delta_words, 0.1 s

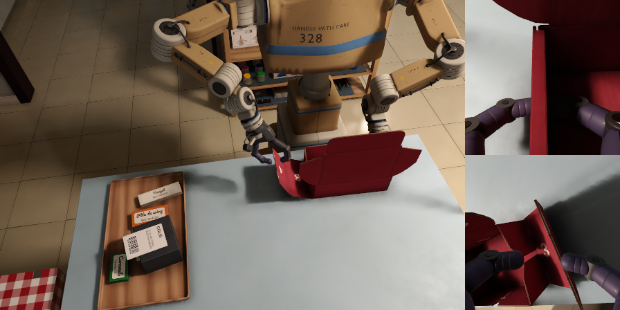R 71 934 753, 45 85 -29, -77 53 36, 34, tips 0 -26 130, 0 25 130. L 408 1034 757, 8 71 -70, -99 0 -10, 4, tips 0 10 129, 0 -10 130. Base. Camera 1054, -5 76 65, 100 7 0

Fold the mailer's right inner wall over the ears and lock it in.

R left 26 down 7 near 7 tipnear 5 ccw 8 tipright 2 open 1t500500500i500500500 L right 0 tipaway 0 close 4t500489493i500518488 B500500500
